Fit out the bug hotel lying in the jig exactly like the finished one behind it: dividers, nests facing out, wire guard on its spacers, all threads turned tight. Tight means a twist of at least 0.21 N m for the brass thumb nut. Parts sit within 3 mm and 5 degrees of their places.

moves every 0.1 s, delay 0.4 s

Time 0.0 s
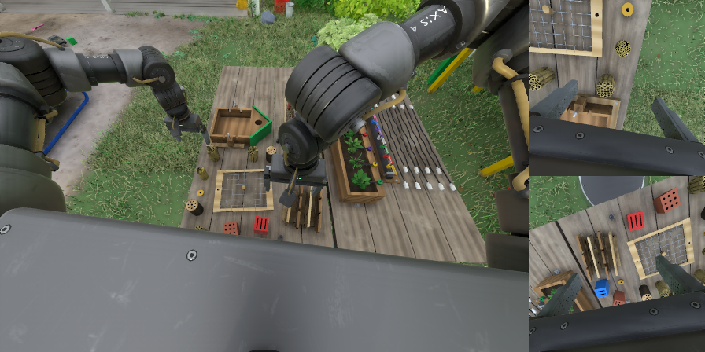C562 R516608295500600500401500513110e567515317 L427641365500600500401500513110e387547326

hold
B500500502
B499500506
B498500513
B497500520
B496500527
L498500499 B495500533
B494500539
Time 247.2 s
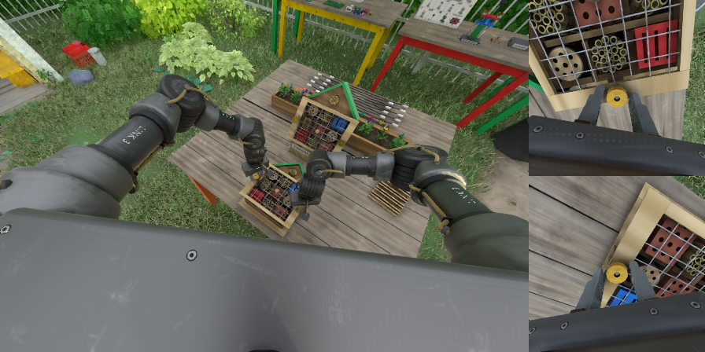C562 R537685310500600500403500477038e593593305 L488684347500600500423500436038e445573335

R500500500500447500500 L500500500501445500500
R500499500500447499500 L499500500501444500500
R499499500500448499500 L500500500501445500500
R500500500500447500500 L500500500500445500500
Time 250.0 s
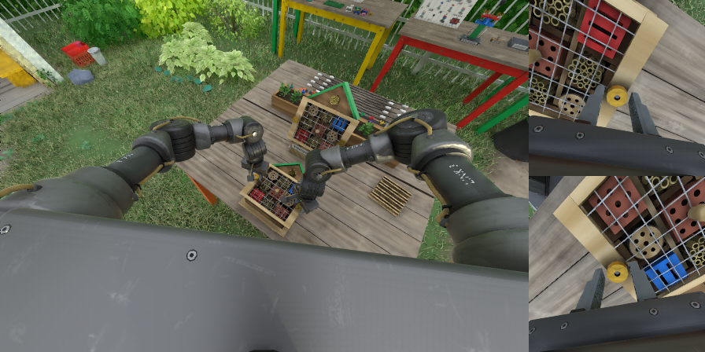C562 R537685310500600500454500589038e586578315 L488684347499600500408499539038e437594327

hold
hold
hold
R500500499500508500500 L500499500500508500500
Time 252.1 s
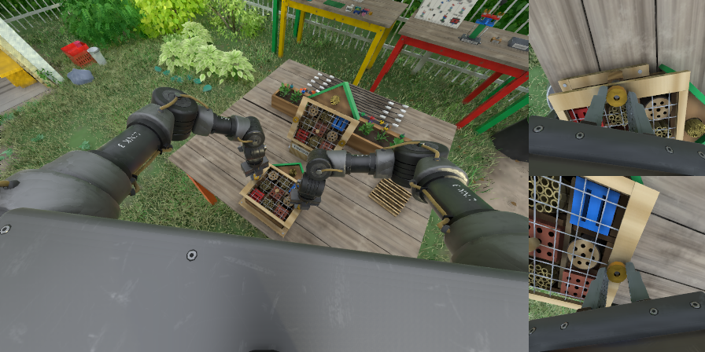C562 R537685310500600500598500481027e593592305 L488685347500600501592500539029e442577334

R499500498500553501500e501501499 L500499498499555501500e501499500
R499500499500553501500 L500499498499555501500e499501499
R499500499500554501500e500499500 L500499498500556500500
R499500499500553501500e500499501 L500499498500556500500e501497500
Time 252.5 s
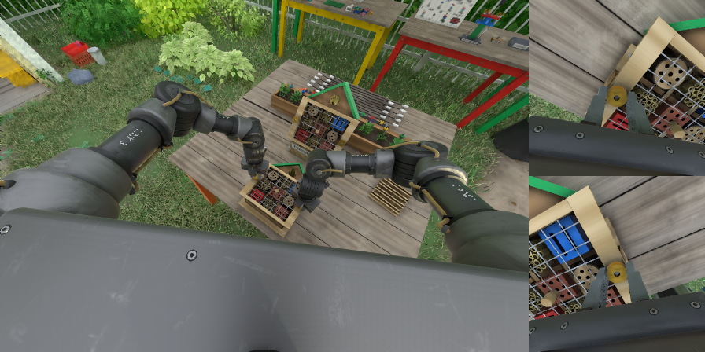C562 R537685310501600500558500419027e593592306 L488685347500600501592501461029e444575334

R499500499500553501500e501500500 L500499498499556500500e500500500
R499500499500553501500e500499500 L500499499499555501500e499502500
R499500499501554500500 L499499499499556501500e499500499
R499499500501553500500 L499499499499556500500e500500500
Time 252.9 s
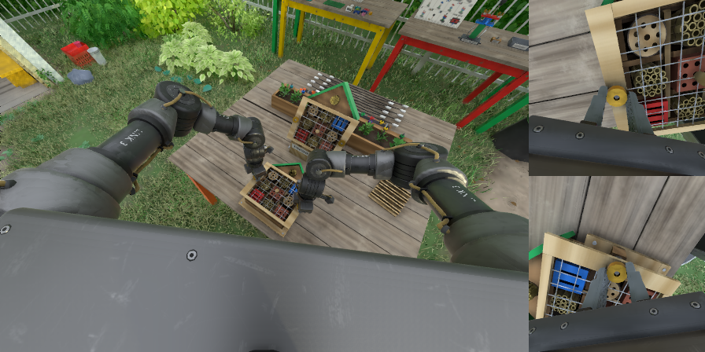C562 R537685310501600500486500401027e593593305 L488685347500600501538501407029e444574334

R499499500501553501500 L500499499499555500500
R499499500501553501500e503508494 L500498499499555501500
R499499500500546500500e500499501 L500498499500548501500
R499499500500526500500 L500498499500528500500
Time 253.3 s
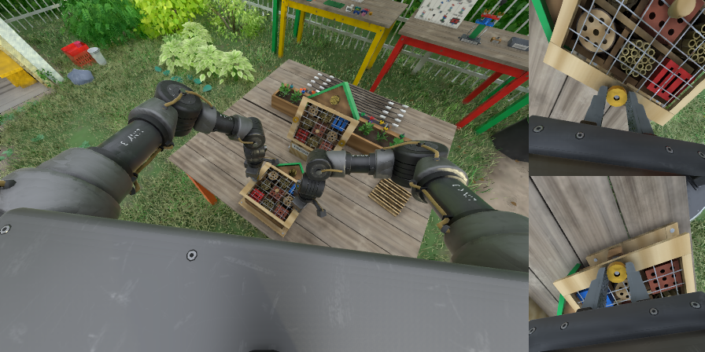C562 R537685310500600500422500438027e593592305 L488685347500600500460500408029e444574334

R500499500500509500500
hold
hold
R500499500500500500511 L500498500500500500510
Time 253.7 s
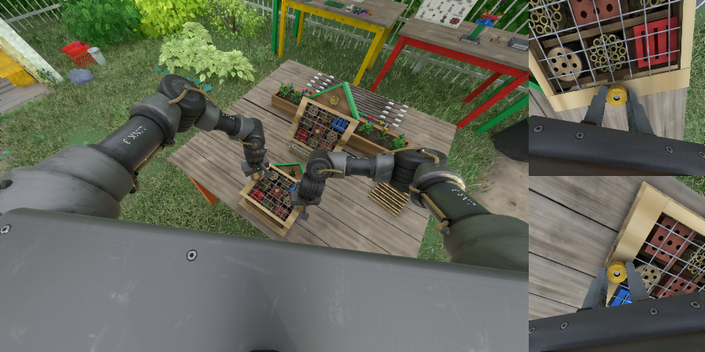C562 R537685310500600500400500505027e593595304 L488685347499600500408500461029e447571335

L500498500500500500509
hold
hold
R500500500500492500500 L500501500500491500500
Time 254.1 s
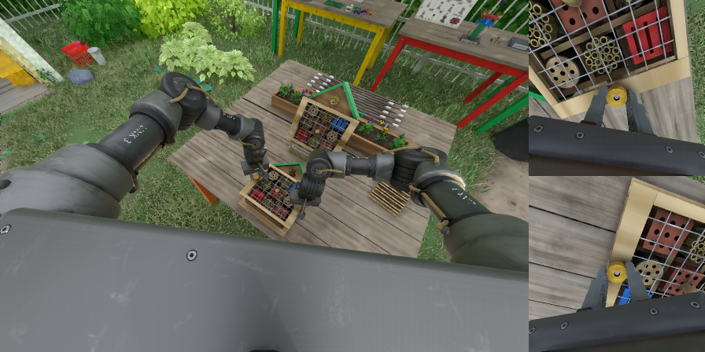C562 R537685310500600500401500513027e593595304 L488685347499600500405500469029e448570335

R500500500500472500500e499492505 L500501500500471500500
R500500499500455500500 L499500500500453500500
R500500499500447500500 L499500500500445500500
R500500499500447500500e496488508 L499500499500445500500
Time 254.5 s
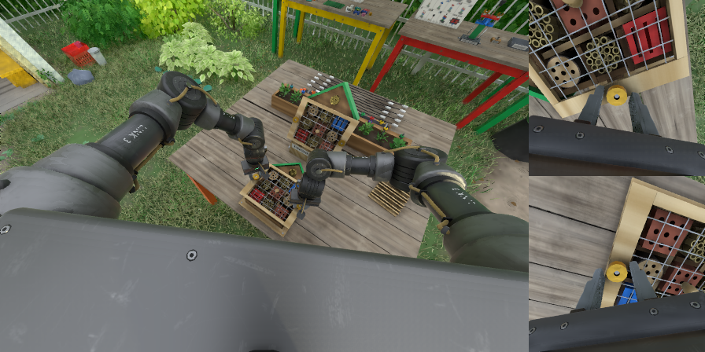C562 R537685310500600500400500509038e593595304 L489684347499600500406500465038e448570335

R499500500500447500500 L500500500500445500500
R500500500499446500500 L500500500501444500500
R500500500499446500500 L500500499501445500500
R500499500500447500500e494487508 L500500500501445500500
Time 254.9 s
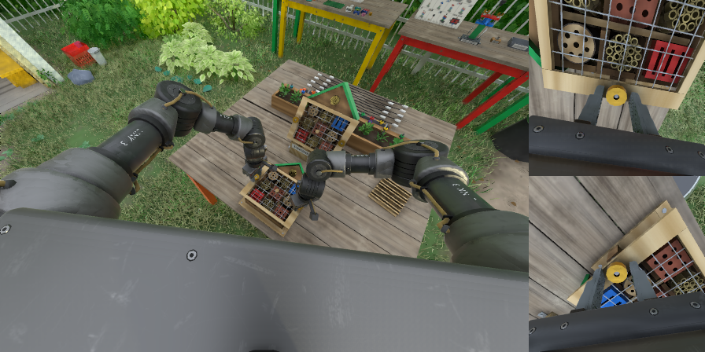C562 R537685310500600500412500452038e593592306 L488685347499600500444499417038e444574334

R500500500500446500500 L500500500500444500500
R500500500500447500500 L500500500500444500500
R500500500500446500500e492487508 L500500500500444500500
R500499500500446500500 L500500500501445500500
